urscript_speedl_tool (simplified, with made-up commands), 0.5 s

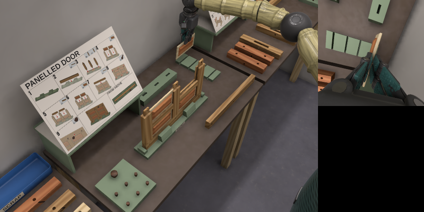R 141 1030 1364, -3 100 3, -77 -4 64, 6. Camera 1187, 0 75 66, 100 0 0

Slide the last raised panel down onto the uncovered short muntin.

speedl(in_tool([0.130, -0.094, -0.172, 0.02, 0.04, 0.00]), a=5)
rq_move(254)
